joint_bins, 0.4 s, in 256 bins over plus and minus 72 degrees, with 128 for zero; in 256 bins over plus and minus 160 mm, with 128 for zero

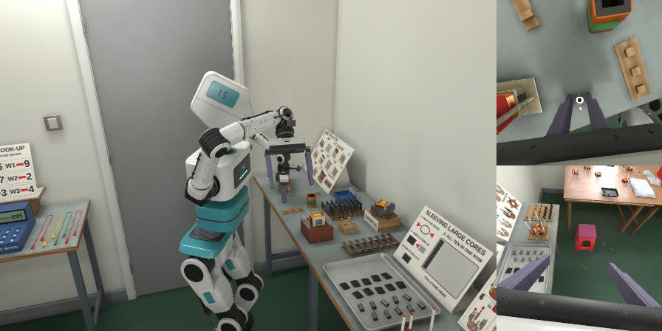R joints 153 24 -117 95 109 -113 114, 429 -257 466, 27 -58 -77, -91 -42 0, 128. L joints 69 113 -99 131 76 -63 40, 208 455 13, 0 0 -100, 32 -95 0, 29. Torso joints 353. Base. Camera 728 -1478 1060, -33 86 -38, 94 33 -5

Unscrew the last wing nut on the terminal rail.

128 128 128 128 128 128 128 255 130 133 136 131 135 120 125 58 128 128 128 128
